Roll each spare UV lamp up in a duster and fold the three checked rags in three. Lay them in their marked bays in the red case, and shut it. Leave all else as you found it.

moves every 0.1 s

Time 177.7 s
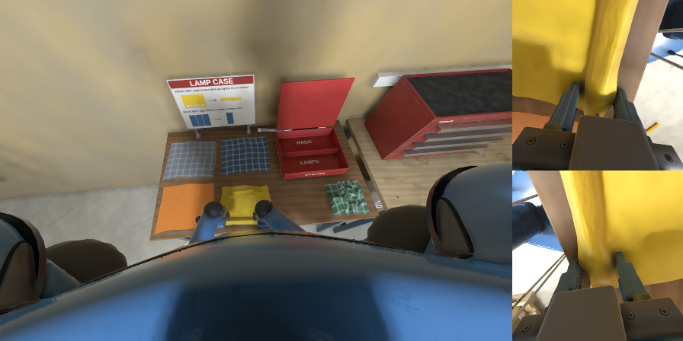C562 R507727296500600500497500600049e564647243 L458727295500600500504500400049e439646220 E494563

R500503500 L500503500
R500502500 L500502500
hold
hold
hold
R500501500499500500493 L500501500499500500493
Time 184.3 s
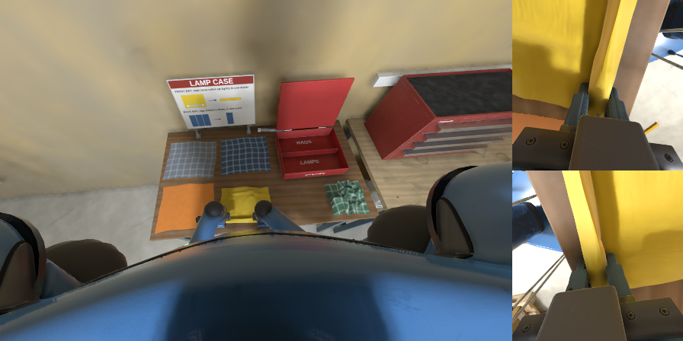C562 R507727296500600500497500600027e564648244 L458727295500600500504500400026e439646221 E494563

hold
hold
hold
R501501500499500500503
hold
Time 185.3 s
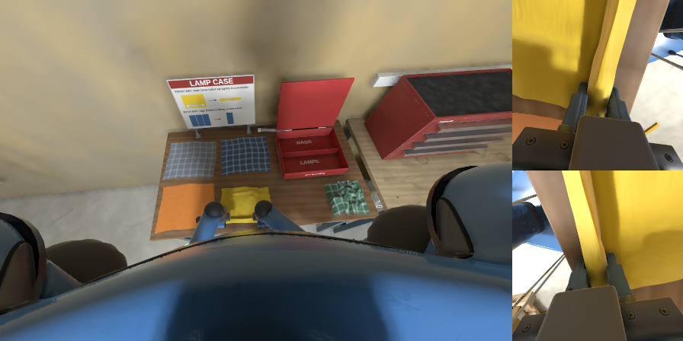C562 R507727296500600500497500600027e564648244 L458727295500600500504500400029e439646221 E494563

hold
hold
hold
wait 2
R500500500499500500495 L500500500499500500495
hold
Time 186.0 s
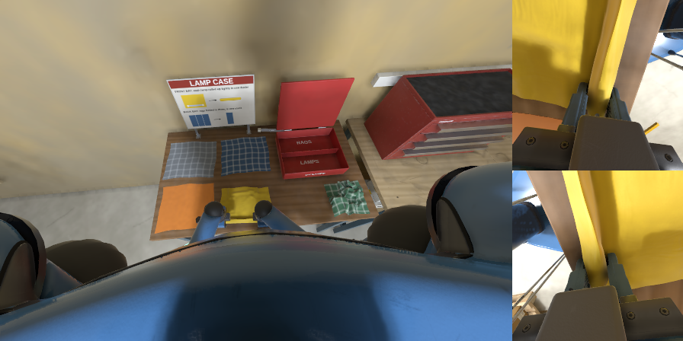C562 R507727296500600500497500600029e564648244 L458727295500600500504500400029e439646221 E494563

R500499500
R500499500500500500495 L500500500500500500495
hold
L500500500500500500495
hold
R500500500500500500495
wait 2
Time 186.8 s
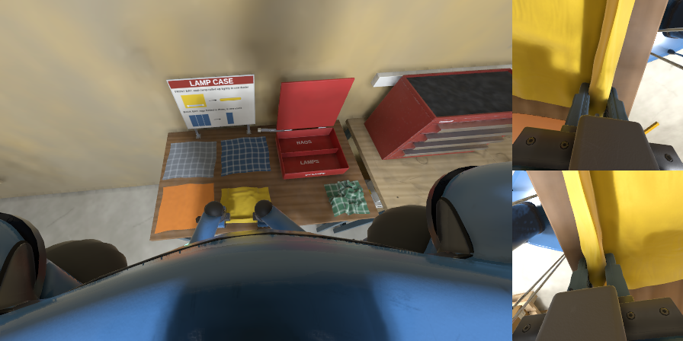C562 R507727296500600500497500600024e564648244 L458727295500600499503499400024e439646221 E494563

R500494500 L500494501500499499500
R500488501 L500487501
R501485502500499500500 L500484501
R501484502 L500484501500499500500
R501482501 L500482501
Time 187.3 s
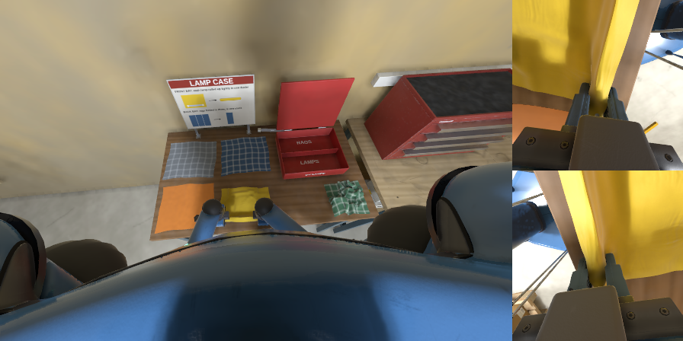C562 R507721297500600500496500600024e565647243 L458721295501600500504500400024e439646219 E494563

R501481501500499499500 L500481500500499500500
R501480502 L500480500500498501500
R501479502500499500500 L500479500
R502478501 L501478500501499500500
R502478500501499500500 L501477499
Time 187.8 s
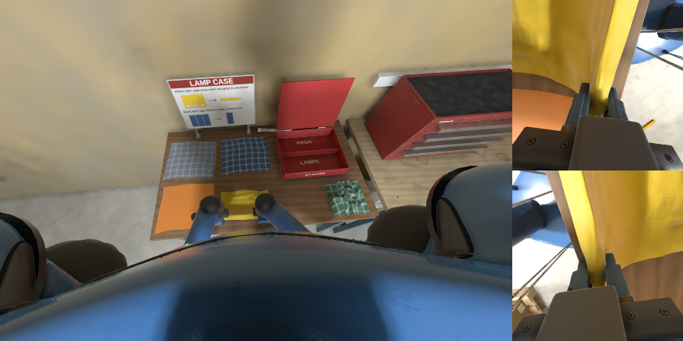C562 R508709298500600500495500600024e565647242 L458709295501600500505500400024e438645218 E494563

R502477500 L501477498501498500500
R503477499501499500500 L502477498502498500505
R503477499502499500500 L502476497
R503477498503499500500 L502476497502498501500
R504477498503499499500 L503477497503498501500
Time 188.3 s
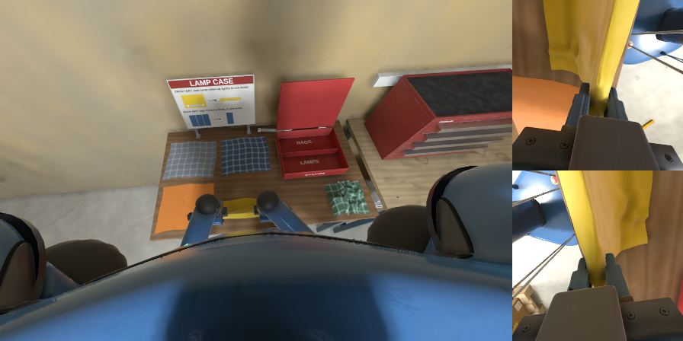C562 R509696297499600504493496600024e567647240 L459696294500600504508504400024e436644216 E494563

R504478498502499499500 L503478496
R503479497502498500500 L503479496502498500500
R503480497 L503480496502498500500
R504481496502499500500 L503481494502499500500
R504483494 L503483493502499500500
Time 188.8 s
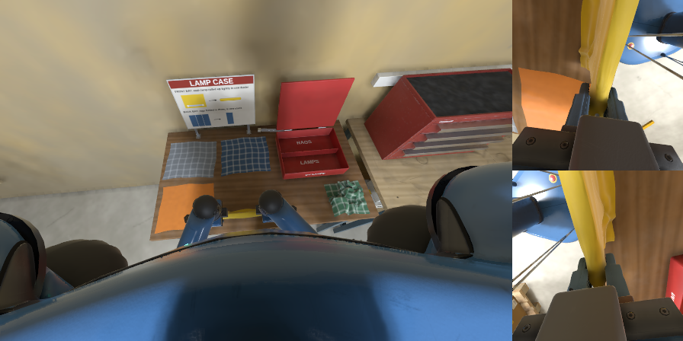C562 R511685296499600508491492599024e569646239 L461685291500600508509508401024e433643214 E494563

R504485492501499500500 L503484491
R503485491501499500500 L503485490501498501500
R503487491501499500500 L503487491
R503489493501499500500 L502489492501499500500
R502494496 L501494495
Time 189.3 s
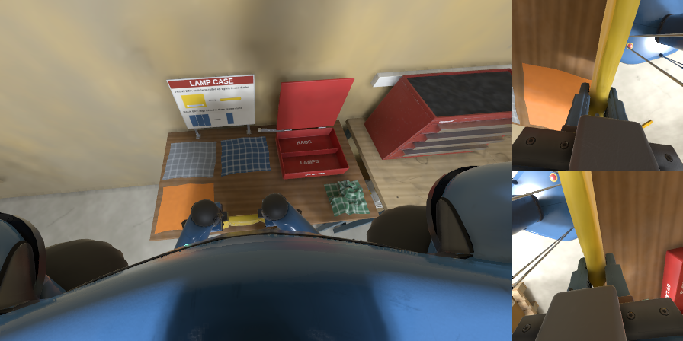C562 R513677292499599511490489599024e573645239 L463677287499599510510510401024e429642212 E494563

hold
hold
hold
hold
hold
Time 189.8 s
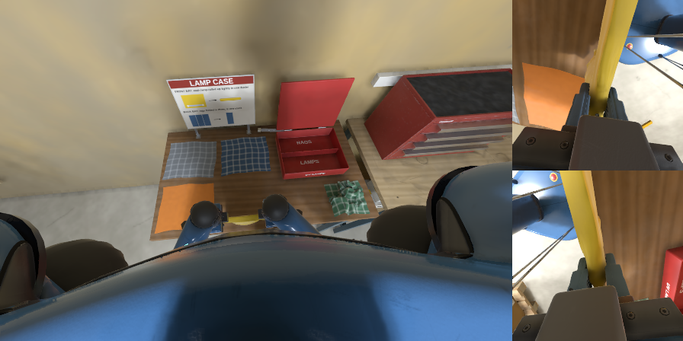C562 R513677291499599510490489599024e573645238 L463677286500599510511510401024e429642212 E494563

hold
hold
hold
hold
hold
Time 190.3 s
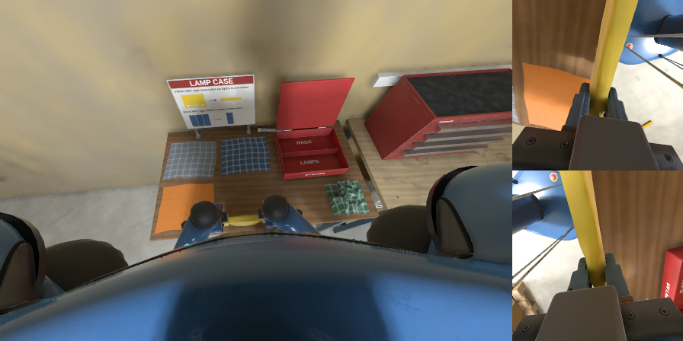C562 R513677291499599511490489599024e573645239 L463677286500599510511510401024e429642212 E494563

hold
hold
hold
hold
hold
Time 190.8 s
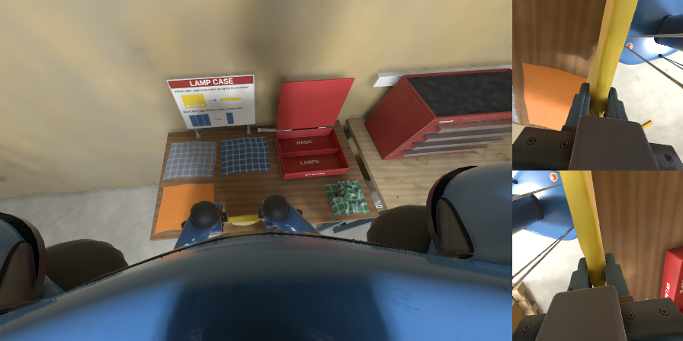C562 R513677291499599511490489599024e573645239 L463677286500599510511510401024e428642212 E494563

hold
R500503505501500500500 L499503506502499500500
R499506511503500500500 L498506511503499500500
R499509514503500500500 L498509514503500501500
R499510515503500500500 L498510515504500501500
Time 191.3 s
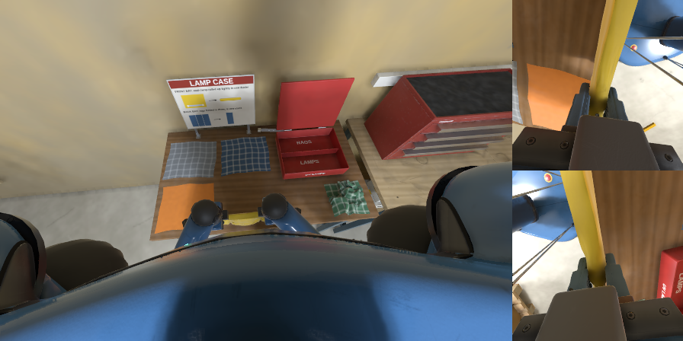C562 R512679295499599514490486599024e572645239 L463679290499599513511513401024e430642213 E494563

R499511516504500501500 L498511516504500500500
R498513516505500501500 L498513516504499500500
R499515515505500500500 L498514516505499501500
R499516516505500500500 L498515516506500501500
R498517516505500500500 L498516516505500500500
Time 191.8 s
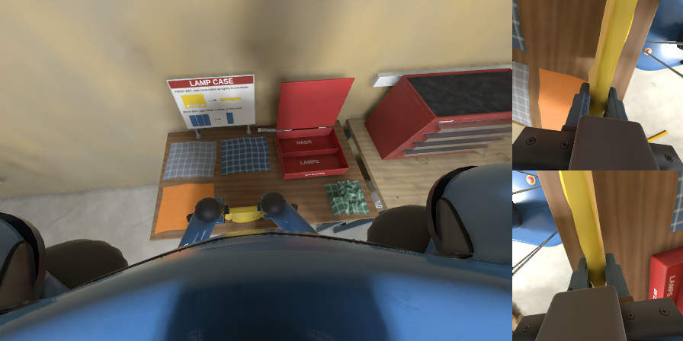C562 R512686303498598522490478597024e570646238 L462686299498598522510522403024e432643214 E494563

R498518517505499501500 L498517516505499500500
R498518517505499501500 L498517517506499501500
R499518517506500501500 L498517517506500501500
R499518518506500501500 L498518517506500500500
R498519518506500500500 L498518518507499500500
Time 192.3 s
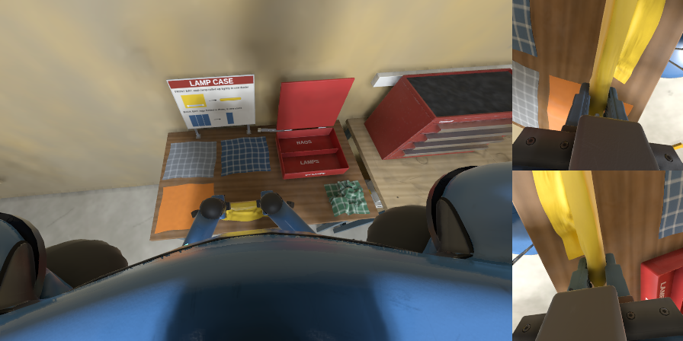C562 R511696313496595531490468594024e569646238 L461696308498595531510531405024e434644215 E494563

R498519518506500500500 L497517518507499501500
R498519518506500501500 L498517517507500501500
R499519518507500501500 L498518517507500501500
R499518517507500501500 L498518517507499501500
R498518517508500501500 L498517516508499500500
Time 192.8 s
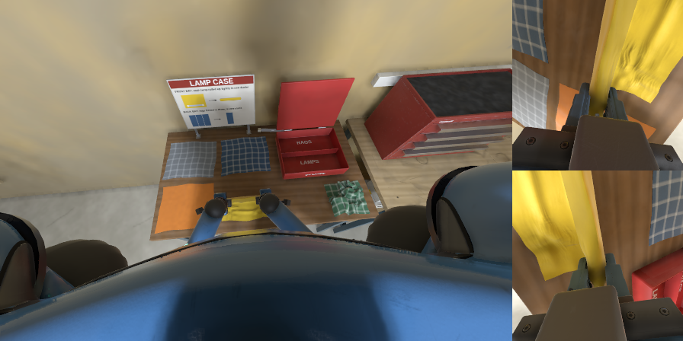C562 R510706322496590543491457590024e567646239 L460707318496590543510543410024e435645218 E494563

R498518517508500501500 L498516516508500500500
R499517516508500501500 L498516516508500501500
R499517515509500501500 L498516515509500501500
R499516515510500501500 L498515514510500501500
R499515514510500501500 L498514514510499501500
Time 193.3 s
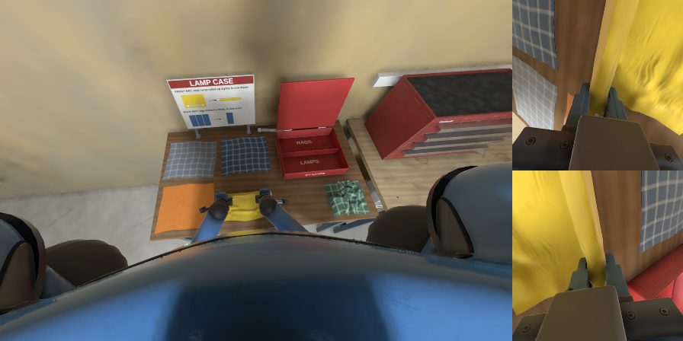C562 R509716331494582557492443582024e565647241 L459716326495582557509557419024e437646220 E494563

R499514514509500501500 L499513513509499501500
R499512514509500501500 L498511513509500501500
R499509513508500501500 L498509513508500500500
R499508511507500500500 L498507511507499500500
R499505507505500500500 L499504506505500501505
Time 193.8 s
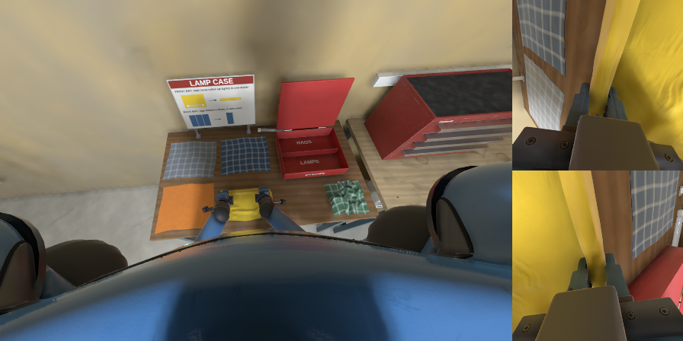C562 R508722338493572569492430571024e562648244 L458722334494572569508570429024e438647224 E494563

R500501502
L500499500
hold
hold
hold
R500500499
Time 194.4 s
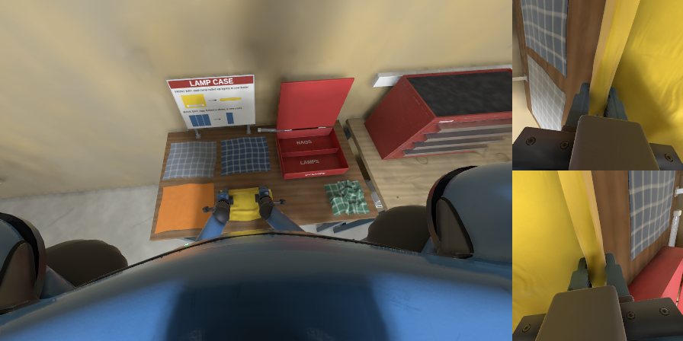C562 R508722339493570571492429570024e562648244 L458722334493571571508571430024e438647224 E494563

R501500498 L500500498 B502501500
R502500496 L501500495 B504501500
R502500494 L502500494 B506502500
R503500492 L503500493 B508502500
R504500491 L504500491 B510503500
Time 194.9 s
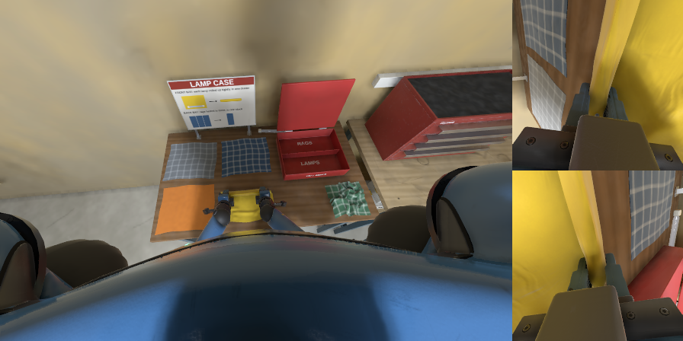C562 R509722336493570571492429570024e564647243 L459722332493571571508571430024e436646223 E494563

R504500490 L504500490 B512503500
R505500488 L504500488 B513503500
R505500487 L505500487 B513503500
R506500486 L505500487 B514504500
R506500486 L505499486 B515504500
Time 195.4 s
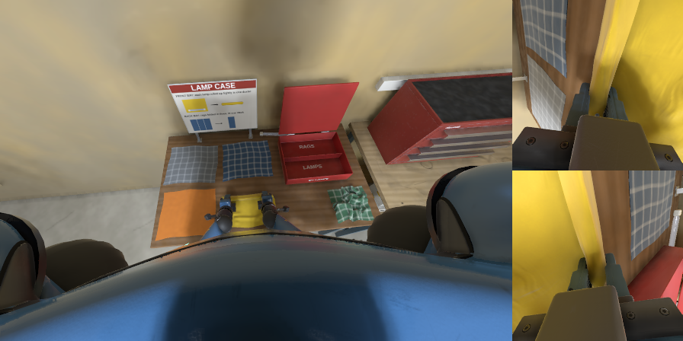C562 R512722330492570571493429570024e569646239 L462722325493571571508571430024e432645220 E494563

R505500486 L505500486 B515504500
R505500486 L505501486 B514504500
R506500486 L505500487 B514504500
R506500487 L505499487 B514504501
R505500488 L505499488 B513503501
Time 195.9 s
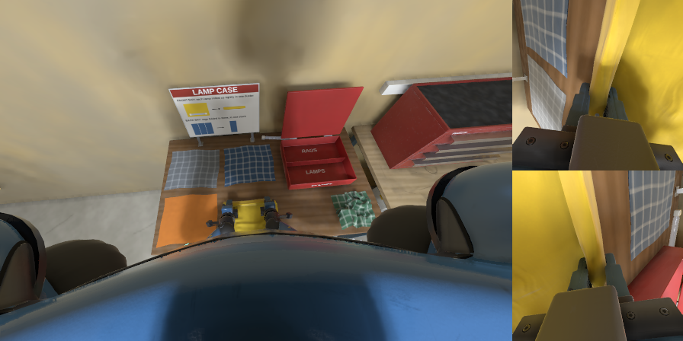C562 R515722322492570571493429570024e575644237 L465722317493571571508571430024e426644219 E494563

R504500489 L504500489 B511503500
R504500490 L503500491 B509503500
R503499492 L503500492 B508502500
R503499494 L502500494 B506501500
R502500496 L501499496 B504501500
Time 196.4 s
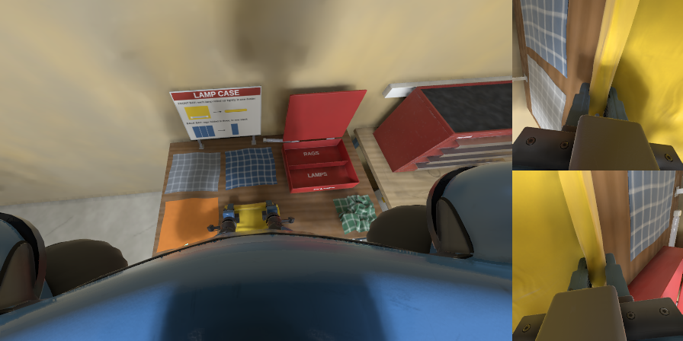C562 R517722317493571570492429570024e580643236 L467722312494571571508571430024e422643220 E494563

R501500497
L500500499
hold
hold
hold
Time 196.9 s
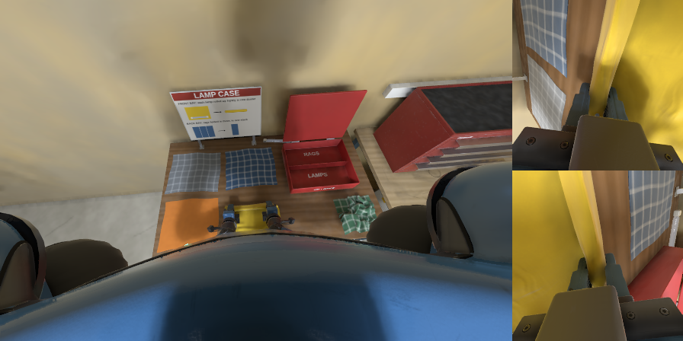C562 R517722317492570571493429570024e580643237 L467722312493571571508571430024e422643220 E494563

hold
L500500500500500500510
L500500500500500500505
hold
hold
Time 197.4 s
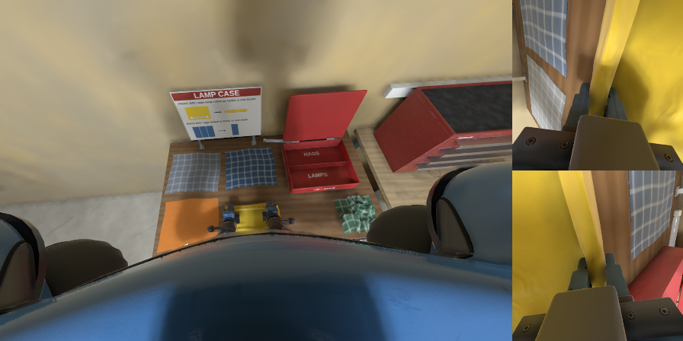C562 R517722317493571570493429570024e580643236 L467722312494571570508571430024e422643220 E494563

hold
R499499500500500500505
hold
hold
R500500500
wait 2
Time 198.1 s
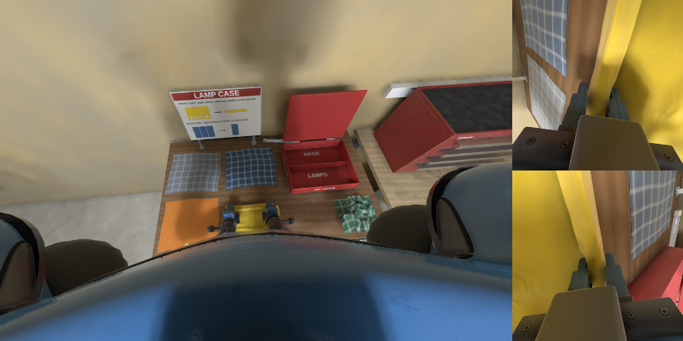C562 R517722317493571570492429570023e580643237 L467722312494571571508571430029e422643220 E494563

L500495495500500500513
L501490491499500500524
L501490492492500499500
L500491494485500499521
L500494497482500498500
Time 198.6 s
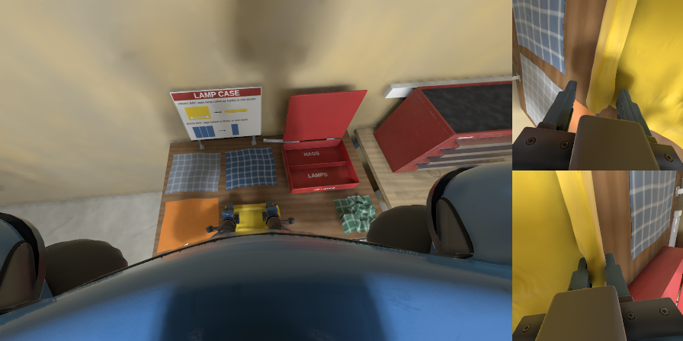C562 R517722317493571570492429570023e580643237 L467718308494578562508562422058e421642217 E494563

L501497501482500498500
L501499503482500498500
L500499502481500498500
L500499502481500498500
L500499502481500498500
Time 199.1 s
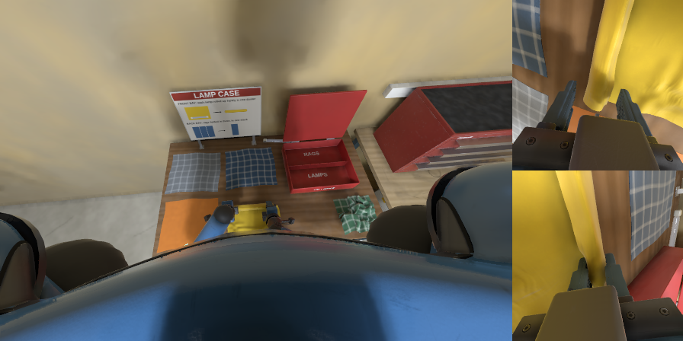C562 R516722317493571570492429570023e580643237 L467717309498595531510531405058e433645221 E494563

L499499502482500498500
L500499503482500498500
L500500502481500499500
L500500502481500499500
L499500502482500498500
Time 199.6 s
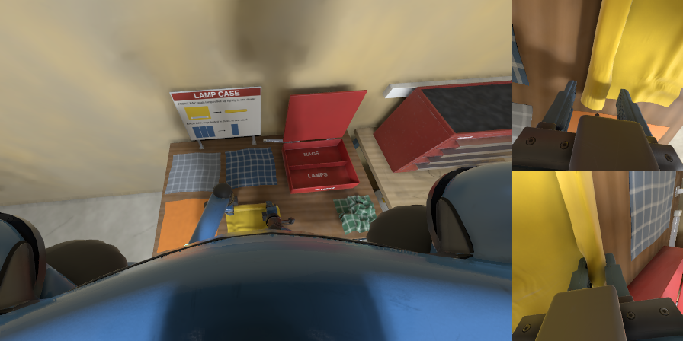C562 R516722317493571570492429570023e580643237 L467717310501600495511495401058e443649237 E494563

L499500503482500498500
L499500502482500499500
L500500502481500499500
L500500502481500498500
L500501502482500498500
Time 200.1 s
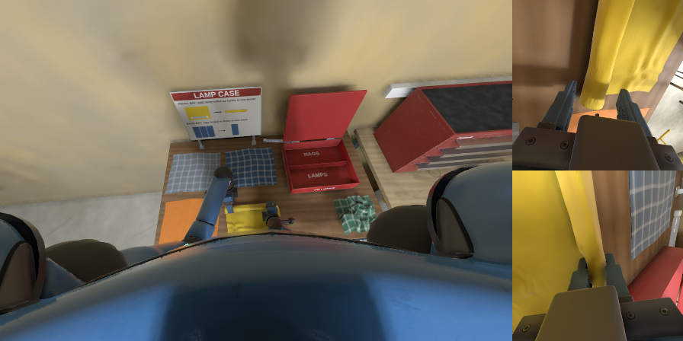C562 R517722317493571570492429570023e580643237 L467717312505592461510460409058e448648258 E494563

L500504500482500498500
L500506498482500498495
L500507497482500499500
L500506495483500499500
L501505494490500499500
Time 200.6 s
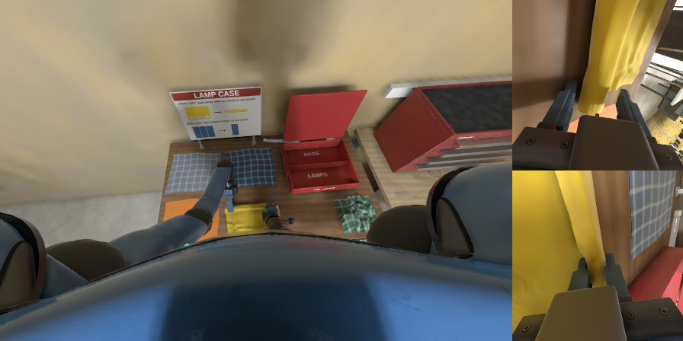C562 R517722317493571570492429570023e580643237 L467721310508573432508431428053e451641280 E494563

L501505494497500500495
L500504495
L500503496500500500495
hold
L500501498500500500494
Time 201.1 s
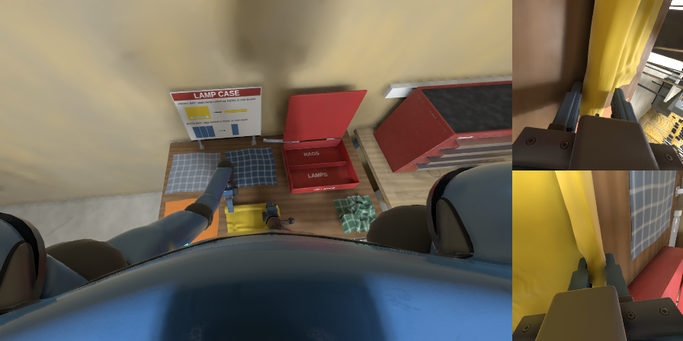C562 R517722317493571570492429570023e580643237 L467722309508571430508430430043e451640282 E494563

hold
hold
L500499501500500500495
hold
L500500500500500500495
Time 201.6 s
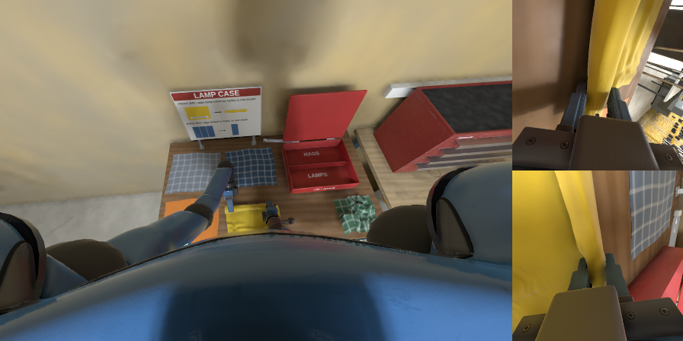C562 R516722317493571570492429570023e580643237 L467722309508571430508429430032e451640282 E494563

hold
L500500500500500500495
hold
L500500500500500500495
hold
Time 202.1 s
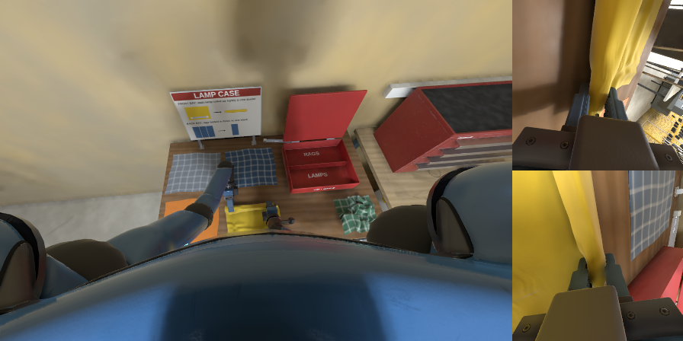C562 R517722317493570571492429570023e580643237 L467722309508570429507429430024e451640282 E494563

L500500500501500500495
hold
L500500500
hold
R500500500500500501510
R500500500500500500506
